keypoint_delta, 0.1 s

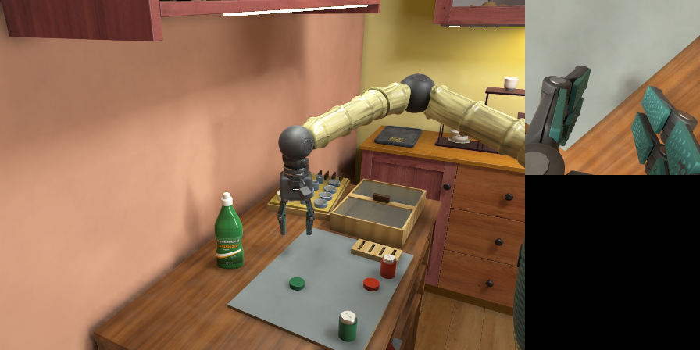R 78 557 996, 1 100 0, -100 1 6, 55. Camera 1408, -1 38 92, 100 2 0

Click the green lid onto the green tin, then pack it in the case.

R498505447499501499499501499
